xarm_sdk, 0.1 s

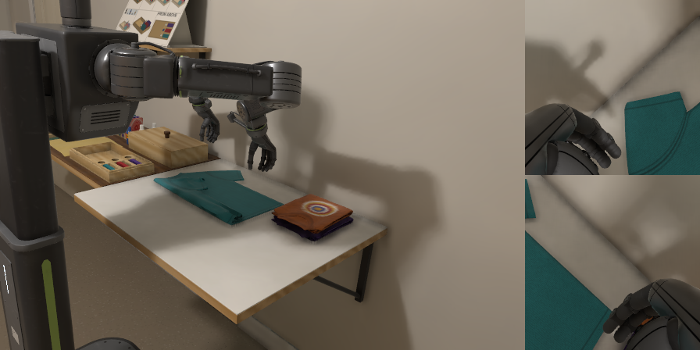R 522 -143 931, -26 0 -97, 97 0 -26, 36, tips 13 15 104, 18 63 105, 3 64 105, -11 64 102, -23 66 92. L 587 174 931, -26 0 -97, -97 0 26, 36, tips 13 -15 105, 17 -64 105, 3 -63 105, -11 -64 102, -23 -66 92. Base. Camera -406 -1020 1385, 69 63 -35, 69 -72 7
right.set_servo_cartesian([522.2, -143.3, 930.6, -165.1, 0.1, 89.9])
right.set_gripper_position(378)
right.move_thumb(12.8, 15.1, 104.4)
right.move_index(17.9, 63.3, 105.5)
right.move_middle(3.4, 63.9, 105.3)
right.move_ring(-10.9, 64.2, 102.1)
right.move_little(-22.9, 65.8, 92.1)
left.set_servo_cartesian([587.2, 173.7, 930.5, 164.8, -0.2, -90.1])
left.set_gripper_position(382)
left.move_thumb(12.7, -14.8, 104.6)
left.move_index(17.3, -63.7, 105.1)
left.move_middle(3.3, -63.4, 105.1)
left.move_ring(-10.8, -63.9, 102.3)
left.move_little(-23.0, -65.7, 91.6)
base.move(0.0, 0.0, 0.0)

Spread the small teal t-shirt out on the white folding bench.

right.set_servo_cartesian([522.6, -142.6, 930.7, -165.1, 0.1, 89.9])
right.set_gripper_position(379)
right.move_thumb(12.9, 15.5, 104.3)
right.move_index(17.9, 63.3, 105.0)
right.move_middle(3.5, 63.5, 105.1)
right.move_little(-22.7, 65.8, 92.1)
left.set_servo_cartesian([587.6, 174.5, 930.3, 164.8, -0.1, -90.1])
left.set_gripper_position(377)
left.move_thumb(12.8, -14.8, 104.6)
left.move_index(17.2, -63.1, 105.1)
left.move_middle(3.3, -63.1, 105.0)
left.move_little(-22.7, -65.6, 91.3)
base.move(32.9, 11.0, 0.1)
